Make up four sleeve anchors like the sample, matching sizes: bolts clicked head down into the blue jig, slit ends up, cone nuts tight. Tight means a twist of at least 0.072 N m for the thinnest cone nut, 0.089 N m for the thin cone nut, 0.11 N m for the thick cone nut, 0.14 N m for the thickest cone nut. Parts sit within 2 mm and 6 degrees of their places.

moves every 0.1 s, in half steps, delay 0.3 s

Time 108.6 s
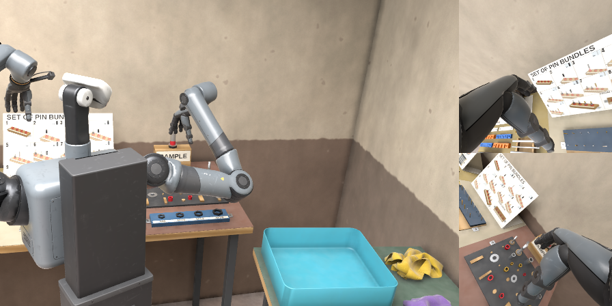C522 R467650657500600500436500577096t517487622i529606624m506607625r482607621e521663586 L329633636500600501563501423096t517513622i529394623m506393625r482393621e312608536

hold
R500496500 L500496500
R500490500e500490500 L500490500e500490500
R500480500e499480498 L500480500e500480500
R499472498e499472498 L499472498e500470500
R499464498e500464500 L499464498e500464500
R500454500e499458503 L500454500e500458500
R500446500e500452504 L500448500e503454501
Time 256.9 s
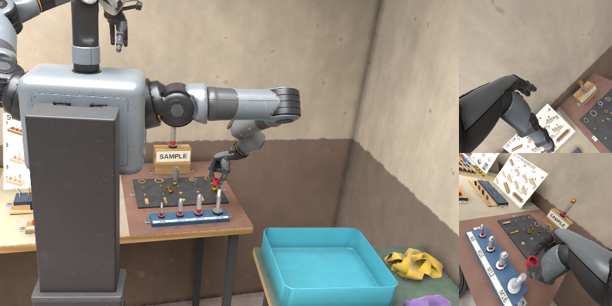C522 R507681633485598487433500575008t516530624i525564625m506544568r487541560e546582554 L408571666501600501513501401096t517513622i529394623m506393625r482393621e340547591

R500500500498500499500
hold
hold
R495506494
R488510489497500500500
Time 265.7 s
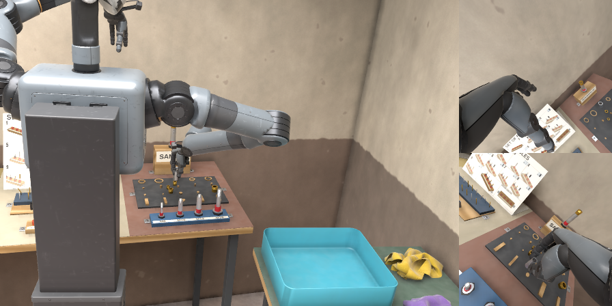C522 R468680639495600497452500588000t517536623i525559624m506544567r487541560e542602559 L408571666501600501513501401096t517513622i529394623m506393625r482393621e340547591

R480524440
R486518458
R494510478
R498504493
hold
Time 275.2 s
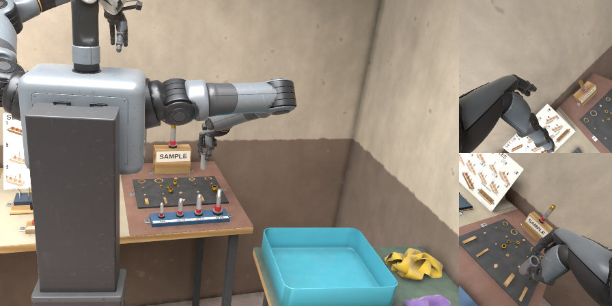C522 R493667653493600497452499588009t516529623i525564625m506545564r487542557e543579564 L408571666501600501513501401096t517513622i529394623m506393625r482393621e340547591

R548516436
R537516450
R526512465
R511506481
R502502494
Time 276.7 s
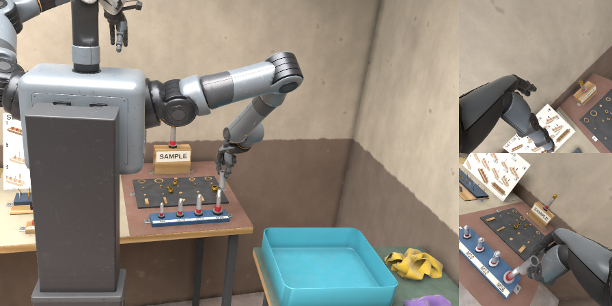C522 R510672630493600497452500588009t516529623i525564625m506545564r487542557e542560551 L408571666501600501513501401096t517513622i529394623m506393625r482393621e340547591

Re495492506
hold
R502502497e490486513
R495502496504500501500e485476524
R487510490503500502500e484484525
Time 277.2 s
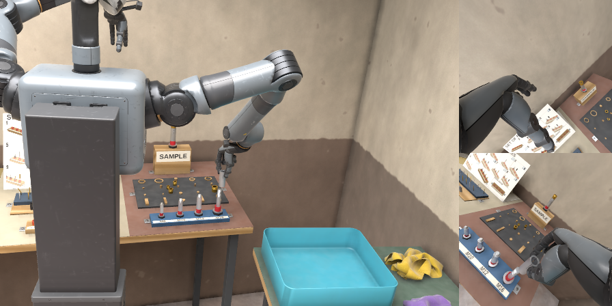C522 R510672630493600496452500588009t516529623i525564625m506545564r487542557e541559552 L408571666501600501513501401096t517513622i529394623m506393625r482393621e340547591

R488510496e491496518
R496510499e499506512
R500512500e498506509
R501512498t503508498r500501500e498504509
Re498502506
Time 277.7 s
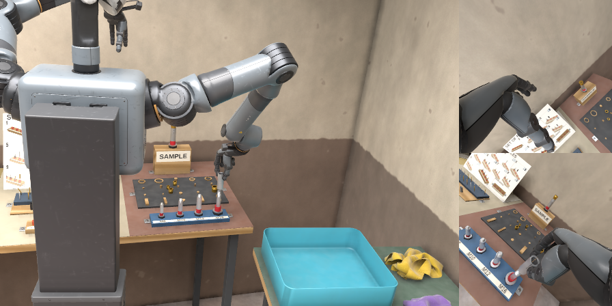C522 R509674629492600498452498588009t516529623i525564625m506545564r487542557e538556557 L408571666501600501513501401096t517513622i529394623m506393625r482393621e340547591

hold
hold
hold
R502516501e493504520
R502534501e481508546
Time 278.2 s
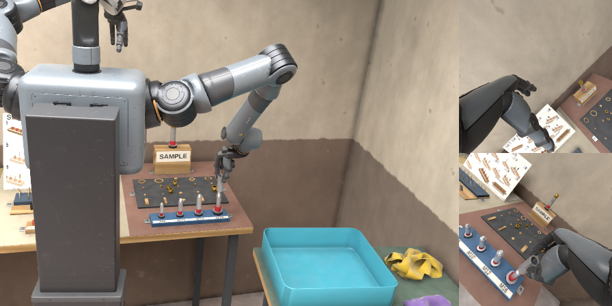C522 R509676629492600498452498588009t518529623i525564625m506545564r486543557e538557559 L408571666501600501513501401096t517513622i529394623m506393625r482393621e340547591

R500540497e469500559
R496534499e451492576
R497526498e410480608
R498512499e404480600
Re447492548
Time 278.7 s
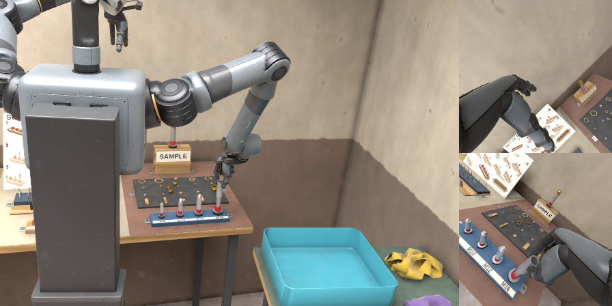C522 R509682629492600498452498588009t518529623i525564625m506545564r486543557e534557567 L408571666500600501513501401096t517513622i529394623m506393625r482393621e340547591

R500498500500500500500t500508498i499491497
hold
hold
hold
hold
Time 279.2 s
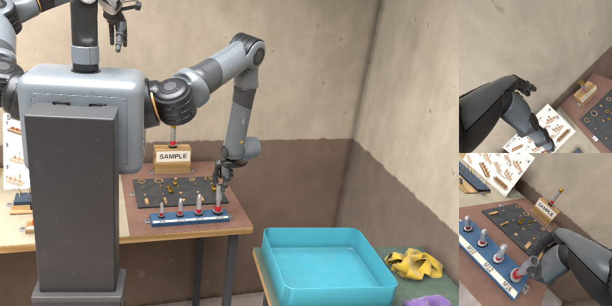C522 R509685629492600498452498588009t517529623i525563625m506545564r486543557e519554584 L407572666501600501513501401096t517513622i529394623m506393625r482393621e340547591

R500502500 L497504500
R500504500 L498504499
R500504500e496506502 L501506498e500508500
R500506500 L501506498e502510501
R500506500 L500506500e503506500
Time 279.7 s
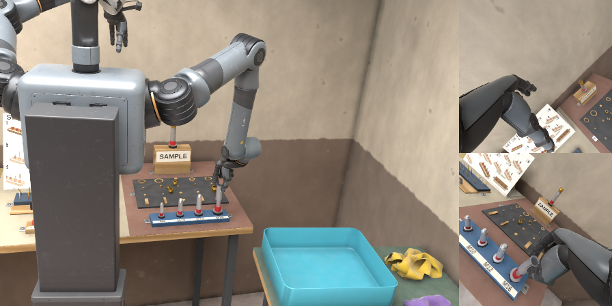C522 R509685629492600498452498588009t516529623i525563625m506545564r486543557e519554584 L408572666501600501513501401096t517513622i529394623m506393625r482393621e340547591

R500508500 L499508502e501504498
R500508500 L500510500e500510500
R500508500 L500508500e499514502
R501508498 L500508500e500512500
R501510498 L500510500e500508500
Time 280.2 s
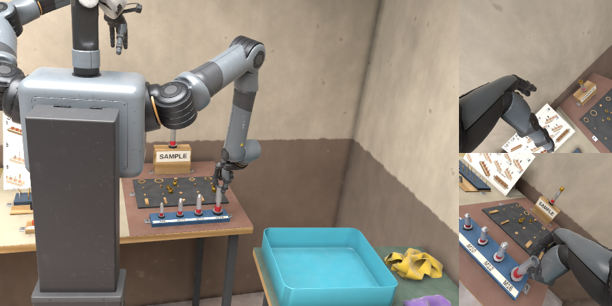C522 R509687629492600498452498588009t516529623i525563625m506545564r486543557e518556585 L408574666501600501513501401096t517513622i529394623m506393625r482393621e340549591

R500510500 L500508500e500508500
R500508500 L500508500e500508500
R500506500t502508499 L498508499e500508500
R500506500 L501506498e500508500
R500506500 L501506498
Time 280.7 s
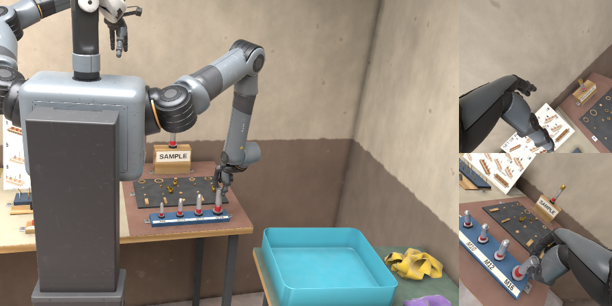C522 R509690629492600498452498588009t516529623i525563625m506545564r486543557e518559585 L408576666501600501513501401096t517513622i529394623m506393625r482393621e340552591

R500504500 L500506500
R500504500e500504500 Le500504500
L498502499
hold
hold
